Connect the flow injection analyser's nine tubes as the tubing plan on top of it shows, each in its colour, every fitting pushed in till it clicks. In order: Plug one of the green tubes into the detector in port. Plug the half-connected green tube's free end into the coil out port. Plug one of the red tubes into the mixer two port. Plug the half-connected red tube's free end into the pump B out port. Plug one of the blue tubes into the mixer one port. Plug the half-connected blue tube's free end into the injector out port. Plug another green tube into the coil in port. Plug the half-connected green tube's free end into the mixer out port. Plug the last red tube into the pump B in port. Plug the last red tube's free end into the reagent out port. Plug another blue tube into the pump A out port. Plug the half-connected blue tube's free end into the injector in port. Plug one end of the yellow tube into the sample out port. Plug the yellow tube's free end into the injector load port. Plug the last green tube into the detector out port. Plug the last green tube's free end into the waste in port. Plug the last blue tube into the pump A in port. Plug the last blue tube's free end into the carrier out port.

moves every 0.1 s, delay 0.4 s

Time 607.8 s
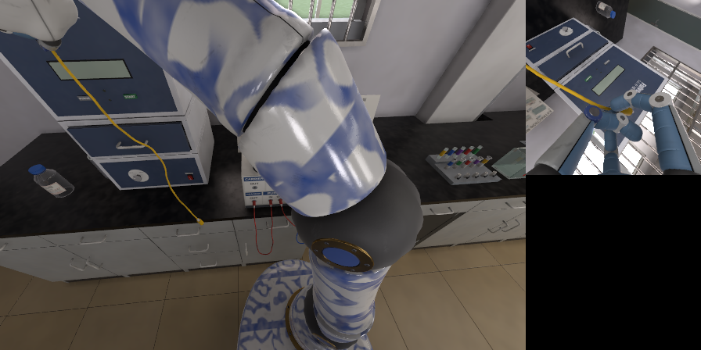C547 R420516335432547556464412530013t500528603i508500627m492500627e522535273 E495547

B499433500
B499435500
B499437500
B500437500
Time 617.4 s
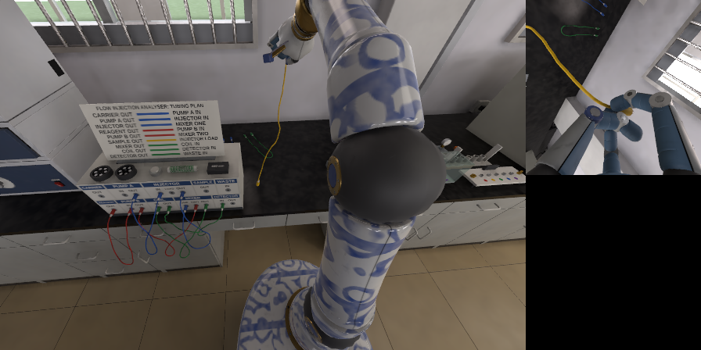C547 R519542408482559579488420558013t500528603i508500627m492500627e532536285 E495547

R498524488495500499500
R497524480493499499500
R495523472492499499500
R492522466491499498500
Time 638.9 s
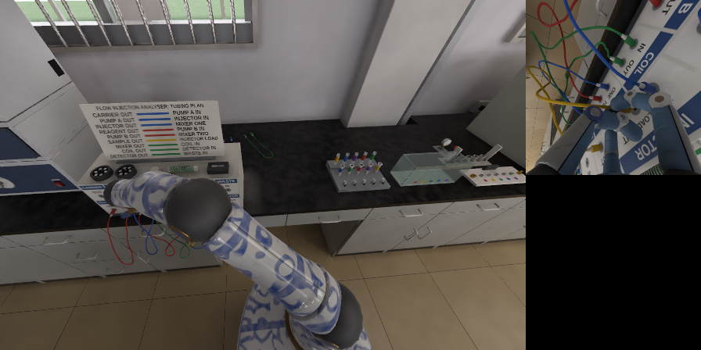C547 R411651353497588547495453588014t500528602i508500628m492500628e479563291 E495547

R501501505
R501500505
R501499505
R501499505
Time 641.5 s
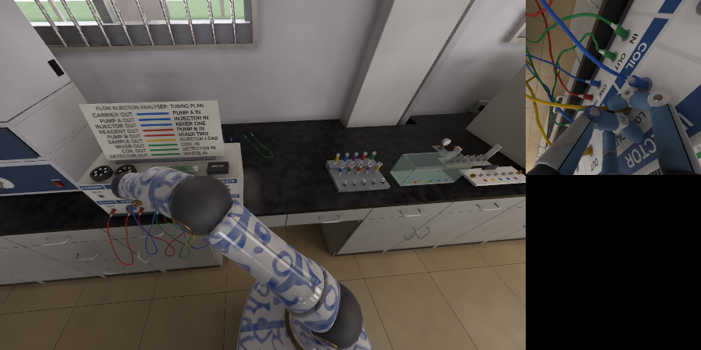C547 R411652360497588548495452588015t500528601i508496626m492496626e479566294 E495547

hold
R500499499
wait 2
R500499499t500500501i506503507m494503507
Ri515509510m485509510
Ri514512510m486512510
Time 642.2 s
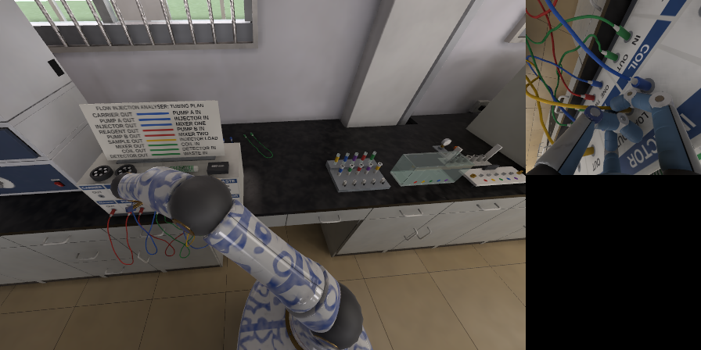C547 R412652359497588547494453588014t500528602i508500628m492500627e479565294 E495547

Ri513512508m486514508
Rt500500498i503505505m496507505
R500501500i497499504m502500504
Ri493493502m507493502
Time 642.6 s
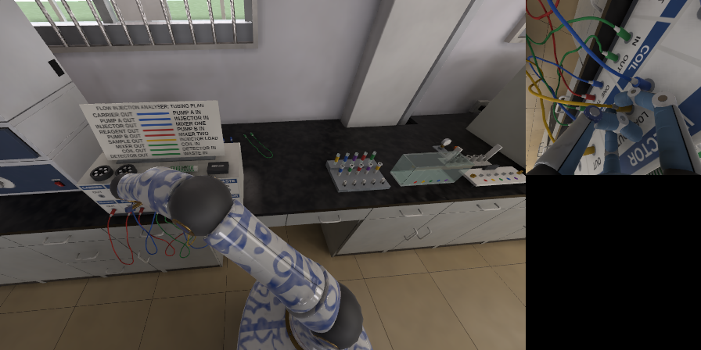C547 R411652359497588547495453588025t500528603i516505635m484505635e479565294 E495547

Ri494491502m505489502
Rt500500501i495489501m504487501
Ri499492500m501488500
Rt500500501i504497499m497494499
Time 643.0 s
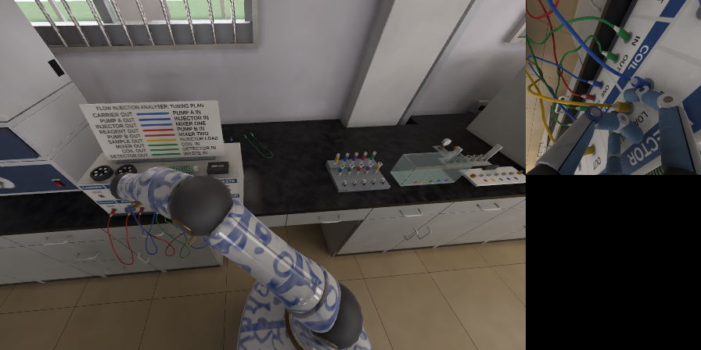C547 R411651359497588547495453588035t500528601i520513642m479514642e479565294 E495547

Rt500500501i508505498m492503499
Ri506508499m494509499
R500496499i505511498m496513498
R500490499t500500499i507512500m497516499
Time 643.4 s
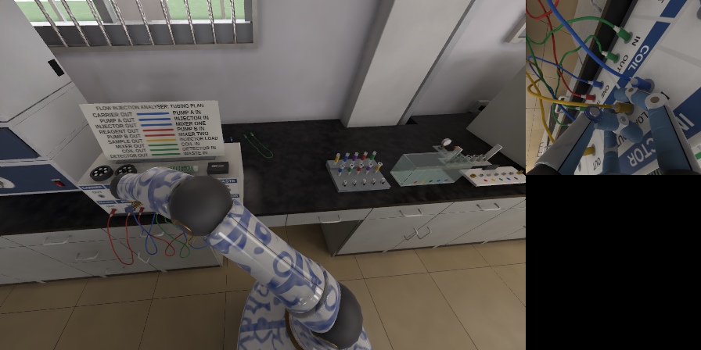C547 R411652359497588547495453588023t500529601i514502643m485500643e479565294 E495547

R500484496t500499498i505508502m497510501
R501481493i498499504m501499504
R501480491i493493503m504492503
R501478490t500500501i493493502m505492502
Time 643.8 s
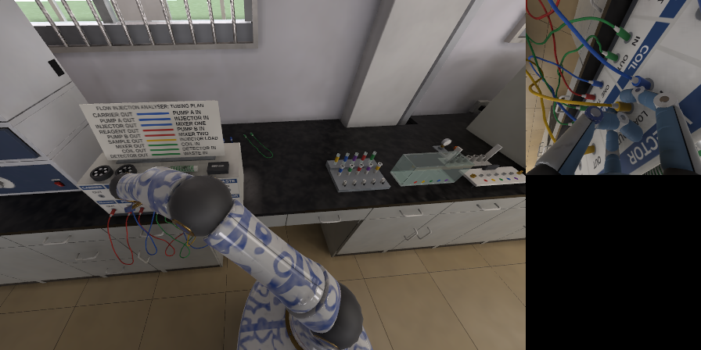C547 R411651358497588547495453588031t500529602i519510640m482510640e479565294 E495547

R501483492i498497503m502497503
R500491496t500501501
Rt500501501i500500502
Rt500500501m500500501
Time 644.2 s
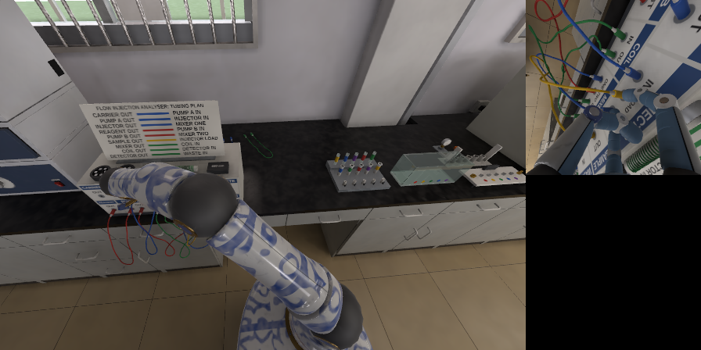C547 R412643355497588547495453588030t500528600i518511644m483511643e482561292 E495547

hold
hold
hold
R500500501
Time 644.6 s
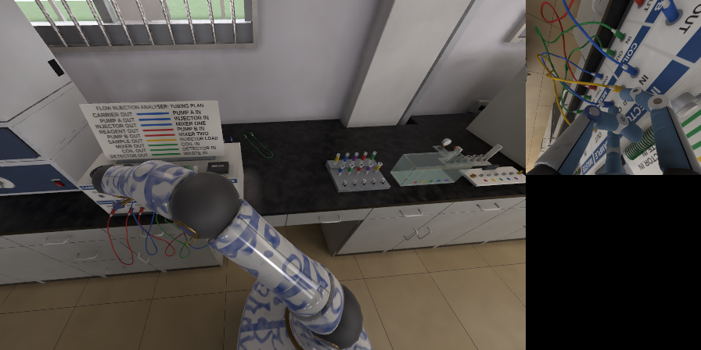C547 R412639354497588547495453588029t500528602i517509647m483510646e483559290 E495547

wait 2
R501500500
hold
R502499500
R511495497
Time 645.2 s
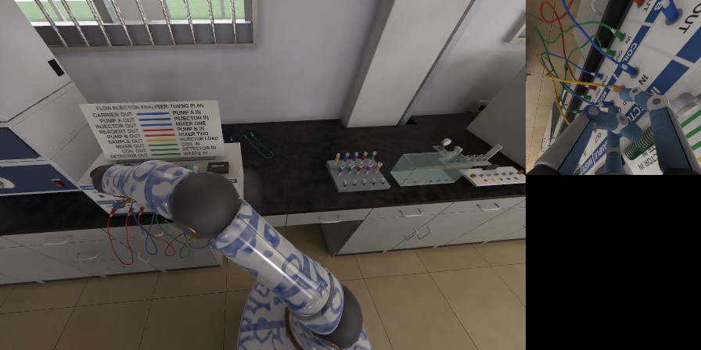C547 R412639354497588547495453588028t500528603i516509647m483510646e483560290 E495547

R522489494
R535482490500499500500
R543479489
R550479491499499499500
R555482494499499499500
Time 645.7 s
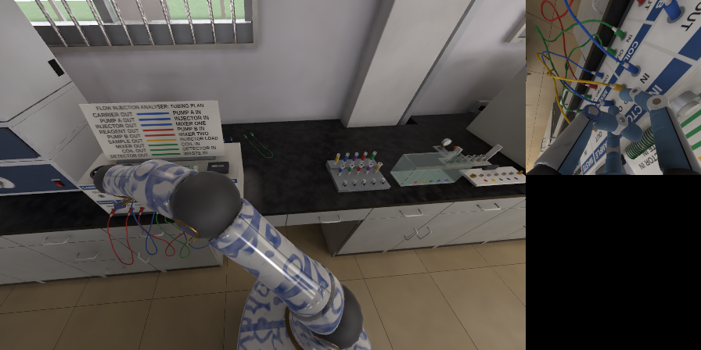C547 R414639353497588547495453588028t500528602i516509647m483510646e485558290 E495547

R558487501
R559491507499499499500
R559495513
R560498515498500499500
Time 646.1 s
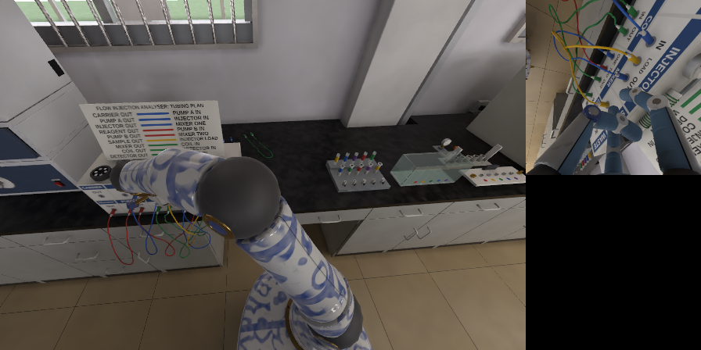C547 R428632350496588547494452588028t500528603i516509647m483510646e499545284 E495547

R559499515498500499500
R560499515
R559498515499500500500
R559498516499499500500
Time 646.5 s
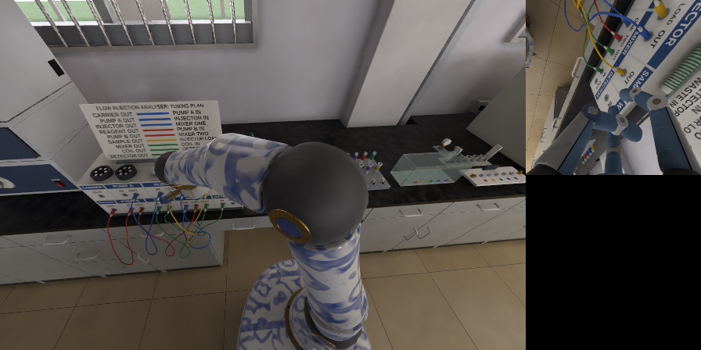C547 R452627351495588547491453588028t500528602i516509647m483510646e518537279 E495547

R557500517499499499500
R552502520
R543507528500499499500
R533513536501498500500
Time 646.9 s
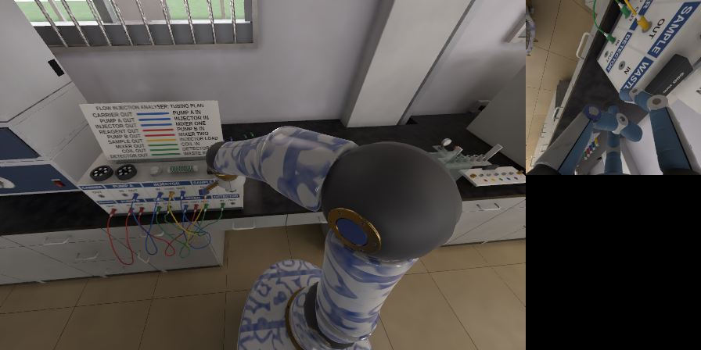C547 R481627359494589545491454589028t500528602i516509647m483510646e530534274 E495547

R521519545502498500500
R513523551504498500500
R509525555504498500500
R508525554504497500500
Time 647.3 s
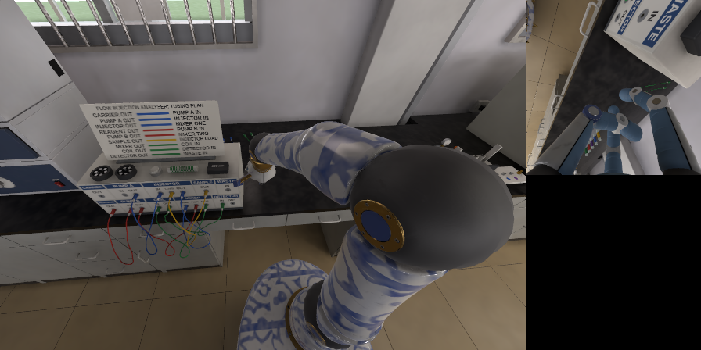C547 R502628368494589544489455589028t500528603i516509647m483510646e534534274 E495547

R508526555505497501500
R508526555505497501500
R507526554505497501500
R505526554505497501500
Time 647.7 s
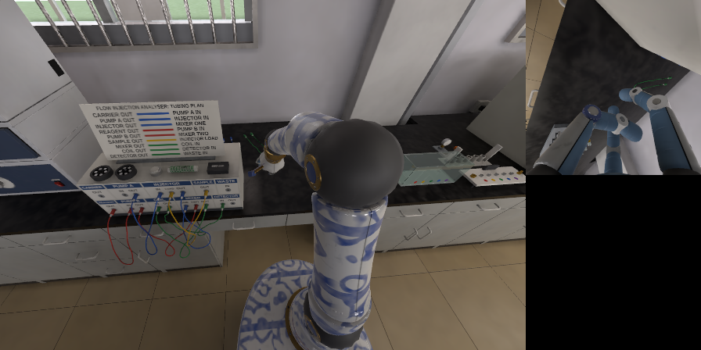C547 R509637389492588547486452587028t500528602i516509647m483510646e527539292 E495547

R502525550504497501500
R498524545504497501500
R493523539504497502500
R489522536504497502500
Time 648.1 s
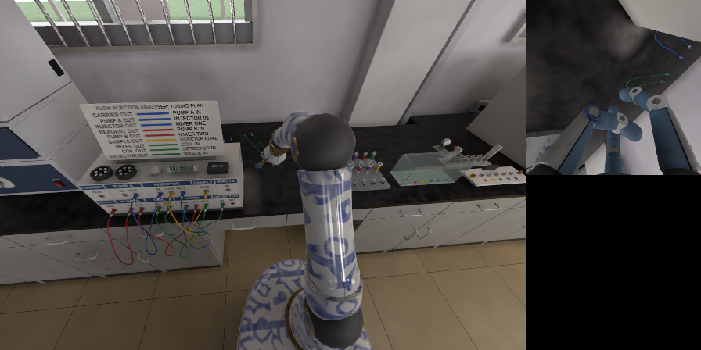C547 R513646409490586551484449584028t500528603i516509647m483510646e527549313 E495547

R486522534504496501500
R483522533504496501500
R483522533503496501500
R483522532503496501500
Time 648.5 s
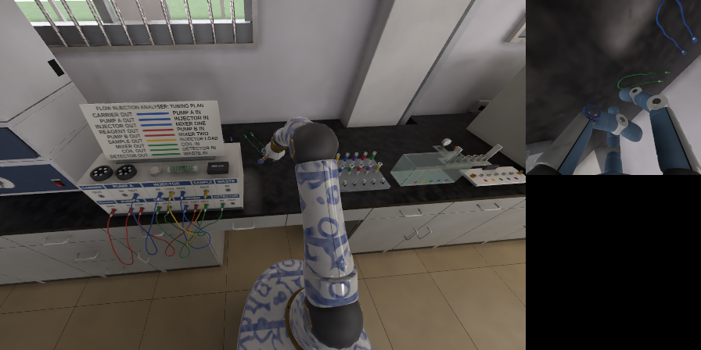C547 R513657430488583554481445581028t500528602i516509647m483510646e530564329 E495547

R484521529503497501500
R486517523503497501500
R491509513
hold
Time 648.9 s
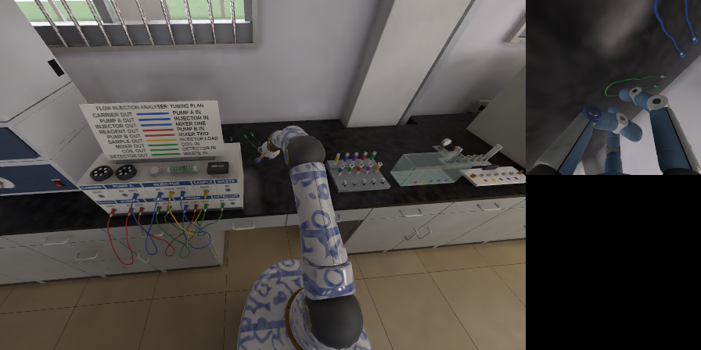C547 R507667446483581556477441578028t500528602i516509647m483510646e529579340 E495547

R498500500
hold
hold
B506496500
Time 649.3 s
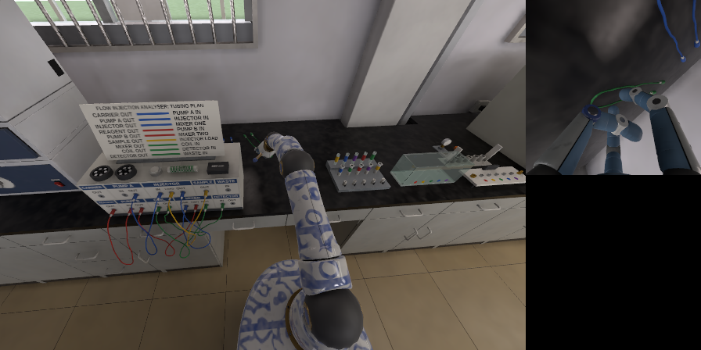C547 R503674456481579558474439575028t500528602i516509647m483510646e527594345 E495547

B515489499
B523484499
B525482499
B522484499
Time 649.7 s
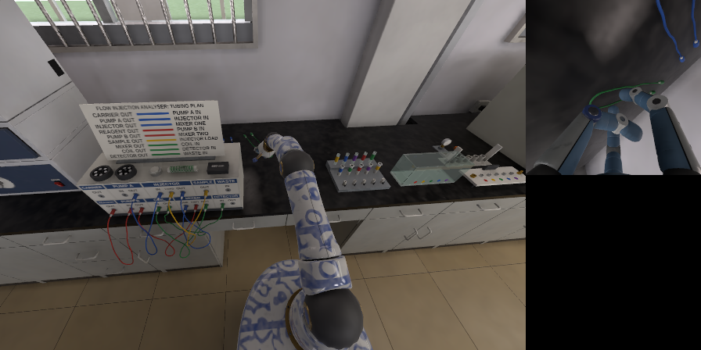C547 R502674456480579558474439575028t500528602i516509647m483510646e527594345 E495547

B515489499
hold
hold
hold
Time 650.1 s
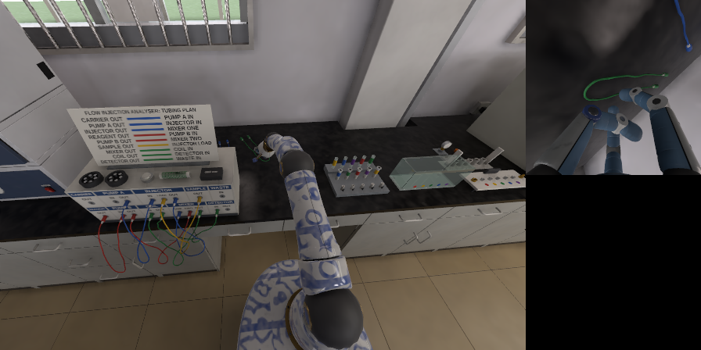C547 R502675456480579558474439575028t500528603i516509647m483510646e527594345 E495547

hold
hold
hold
Ri495497500m505497500
